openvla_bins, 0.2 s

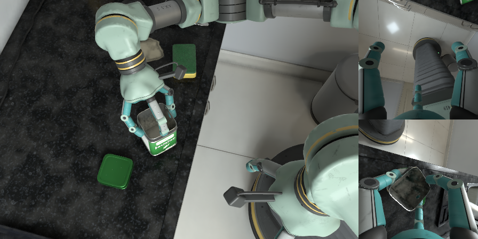R -46 15 808, 31 80 51, -55 59 -59, 65, tips 0 -50 147, 23 13 144, -38 25 146. L 157 137 535, 1 40 92, -51 -78 35, 142, tips 0 82 147, 71 -41 147, -71 -41 147. Camera 880, -1 -40 -92

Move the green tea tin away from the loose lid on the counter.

139 134 134 128 122 109 90 128 128 128 128 128 128 128 128 128 128 128 128 128 128 128 255 128 128 128 128 128 128 128 128 128
